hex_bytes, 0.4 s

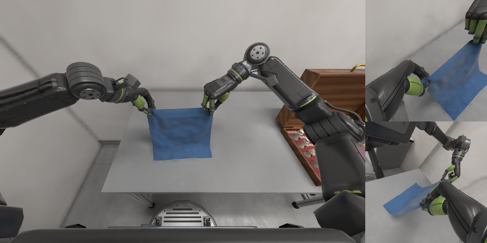R 109 331 342, -15 99 -4, -92 -15 -36, 0, tips 12 41 125, 24 45 124, 5 51 126, -10 43 56, -22 42 51. L -126 332 337, 28 96 -6, -23 0 -97, 0, tips 17 -45 122, 23 -56 125, 6 -54 124, -10 -43 56, -22 -42 51. Base. Head 0 49. Camera 531, 0 75 66, 100 0 0

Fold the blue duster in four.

64D72E92881476D8ABFFF80080080080080080080080080080080080080080080073763E90B8077D480CFFF800800800800800800800800800800800800800800800800800800800800
